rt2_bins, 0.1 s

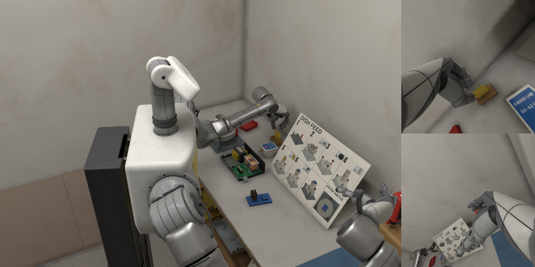R 578 -105 436, -7 97 -24, 99 4 -12, 104, tips 9 -10 133, 25 112 135, 7 113 135, -11 113 131. L 537 741 98, -6 20 -98, -96 -26 0, 22, tips 15 -31 134, 26 -69 136, 7 -69 135, -11 -43 72. Base. Camera 145 -897 1165, 0 83 -55, 100 -3 -4

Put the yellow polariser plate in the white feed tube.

0 128 128 128 128 128 128 0 128 128 128 128 128 128 128 128 128 128 128 128 129 128 124 128 130 129 201 128 128 128 128 128 128 128 128 128 128 128 128 128 128 128
